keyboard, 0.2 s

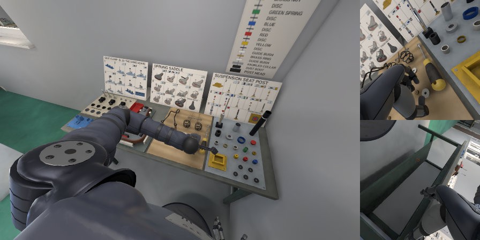R 233 746 -11, 52 30 80, -86 22 47, 96, tips 15 -12 123, 21 106 124, 4 106 125, -13 107 122, -28 104 102. L 88 633 343, 0 100 0, -30 0 -95, 18, tips 16 -24 106, 17 -70 108, 6 -43 74, -10 -40 66, -22 -39 60. Head 32 49. Camera 1448, 0 75 66, 100 0 0

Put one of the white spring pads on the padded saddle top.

-
